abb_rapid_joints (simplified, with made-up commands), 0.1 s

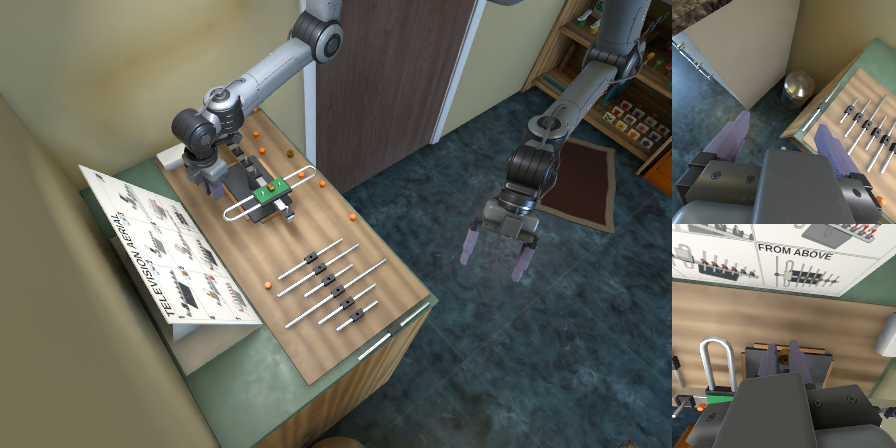R joints 7 2 13 80 0 -87 -7, 463 -350 110, 1 -1 -100, -11 -99 1, 17. L joints -33 16 -6 124 11 -51 16, 372 297 207, 63 11 -76, 17 -98 0, 94. Torso joints 653. Base. Camera 881 197 967, -48 -24 -84, -50 87 4
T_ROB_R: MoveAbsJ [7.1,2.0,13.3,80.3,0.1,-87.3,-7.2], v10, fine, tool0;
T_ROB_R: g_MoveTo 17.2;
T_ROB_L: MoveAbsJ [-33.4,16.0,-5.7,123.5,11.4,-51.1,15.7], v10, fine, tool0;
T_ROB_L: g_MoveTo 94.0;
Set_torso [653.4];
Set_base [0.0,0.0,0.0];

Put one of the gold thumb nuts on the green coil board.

T_ROB_R: MoveAbsJ [3.8,0.4,10.0,88.6,-2.8,-92.4,-9.9], v400, fine, tool0;
T_ROB_R: g_MoveTo 0.0;
